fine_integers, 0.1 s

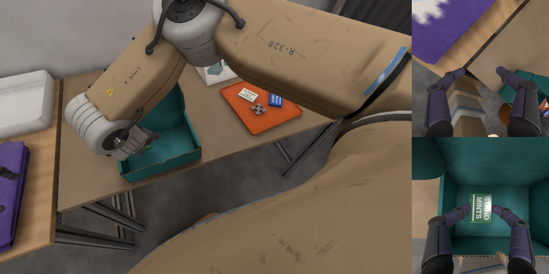R 438 -48 85, 50 -12 -86, -22 -97 1, 39, tips 0 -27 145, 0 29 146. L 441 270 147, 37 -19 -91, 52 -77 38, 60, tips 0 39 146, 0 -38 146. Base. Head -34 57. Camera 77 -37 589, 44 -31 -84, -56 -83 0
43828,-4772,8497,29450,-3272,8074,3910,0,-2716,14509,0,2854,14599,44141,27009,14715,26613,8760,4274,6006,0,3859,14580,0,-3807,14629,0,0,0,-5995,10007

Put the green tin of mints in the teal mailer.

46538,-5578,6014,29502,-3238,8171,2413,0,36,13427,0,-1152,12708,44133,27022,14735,26616,8760,4271,5997,0,3847,14552,0,-3841,14633,4,1,3,-5988,10005
